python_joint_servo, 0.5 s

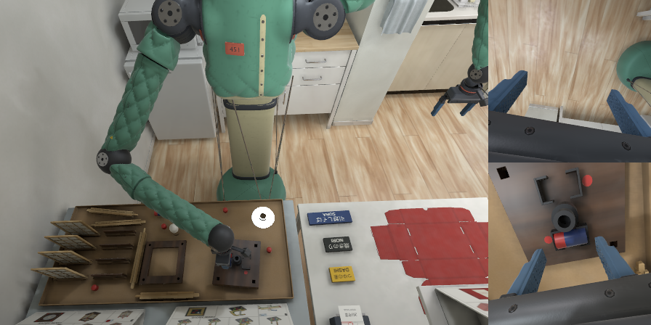R joints 44 32 -70 97 51 -86 152, 692 -82 96, 0 1 -100, 100 -5 0, 68. L joints 26 127 -91 114 115 -28 -29, 150 848 316, 0 0 -100, 0 -100 0, 110. Torso joints 944. Base. Camera 983 25 1146, -57 -4 -82, -2 100 -3
right.servo_j([0.760, 0.559, -1.226, 1.695, 0.897, -1.509, 2.654])
right.gripper.move(0.068)
left.servo_j([0.447, 2.220, -1.581, 1.994, 2.012, -0.486, -0.498])
left.gripper.move(0.110)
torso.move(0.944)
base.move(0.000, 0.000, 0.000)

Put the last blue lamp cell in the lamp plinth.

right.servo_j([0.768, 0.758, -1.295, 1.864, 0.944, -1.440, 2.257])
left.servo_j([0.446, 2.217, -1.582, 1.993, 2.010, -0.483, -0.497])
torso.move(0.945)
